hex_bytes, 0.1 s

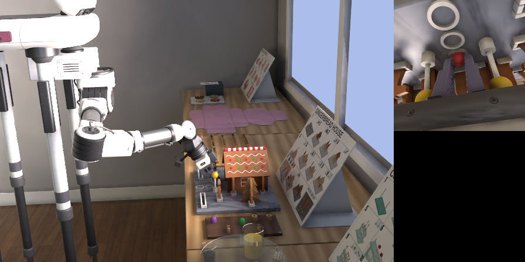R 51 694 1611, 51 86 2, -3 0 100, 17. Base. Camera 1529, -1 30 95, 100 4 0

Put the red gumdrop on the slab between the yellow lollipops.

800800800800800800B4B800800800
